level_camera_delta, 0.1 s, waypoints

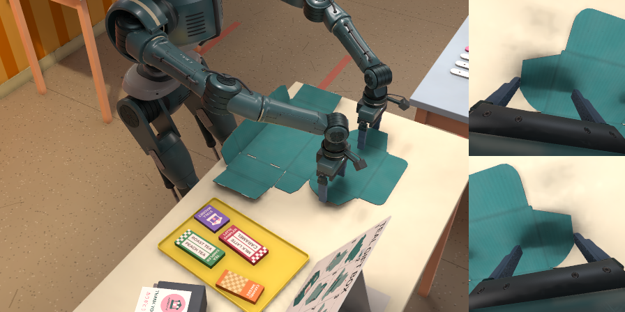R 235 1151 1128, 4 100 2, -55 4 -83, 103. L 370 1150 1332, -1 100 -4, -55 -4 -84, 102. Base. Camera 1179, -2 68 74, 100 3 0

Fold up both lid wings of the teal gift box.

R516475526504499497497 L483476475495501503497 B500500500
